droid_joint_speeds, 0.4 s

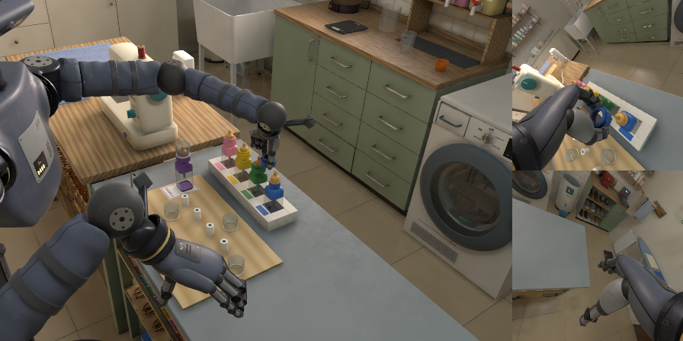R joints 41 74 -13 118 72 -91 31, 474 -385 378, 0 0 -100, 100 0 0, 96, tips 15 -12 123, 21 106 124, 4 106 125, -13 107 122, -28 104 102. L joints 84 22 -88 61 57 -110 126, 646 257 216, -1 -1 -100, 4 -100 1, 39, tips 15 -18 124, 24 -72 125, 6 -73 125, -10 -42 56, -22 -42 51. Torso joints 817. Base. Camera 507 -902 987, 7 82 -57, 100 -6 4

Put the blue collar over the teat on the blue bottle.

[0.01, 0.00, 0.00, 0.00, 0.00, -0.01, 0.00, 0.00, 0.000, 0.000, 0.000, 0.000, 0.000, 0.000, 0.000, 0.000, 0.000, 0.000, 0.000, 0.000, 0.000, 0.000, 0.000, -0.04, -0.38, 0.04, -0.80, -0.03, 0.05, 0.03, 0.75, 0.000, 0.000, 0.000, 0.000, 0.000, 0.000, 0.000, 0.000, 0.000, 0.000, 0.000, 0.000, 0.000, 0.000, 0.000, 0.000, 0.000, 0.000, 0.000]
